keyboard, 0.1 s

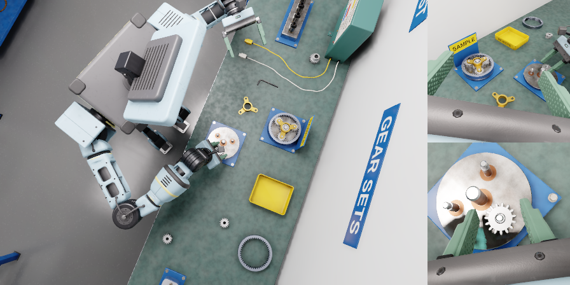R 16 1190 177, 50 81 30, 53 -1 -85, 53. L 113 921 507, 35 32 -88, -93 20 -30, 110. Base. Camera 2103, -1 98 17, 100 1 0

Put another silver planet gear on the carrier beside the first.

R> a4 r10 s13 e3
